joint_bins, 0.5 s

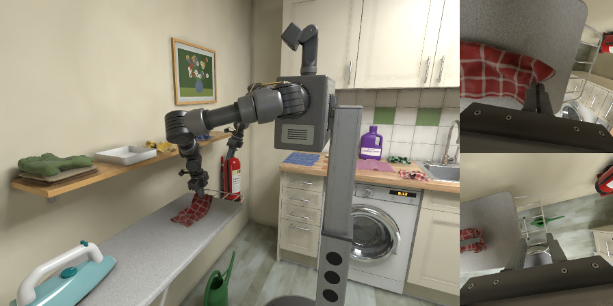R joints 98 24 -116 120 -65 -25 2, 499 -165 1101, 34 4 -94, 3 -100 -4, 40. L joints 77 24 -114 89 -40 -5 -32, 524 104 958, 7 -35 -93, -8 -93 35, 4. Torso joints 947. Base. Camera -136 1072 1451, 44 -87 -23, -89 -45 -1

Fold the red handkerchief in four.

128 129 128 128 128 128 127 92 112 179 140 122 171 195 79 14 128 128 128 128
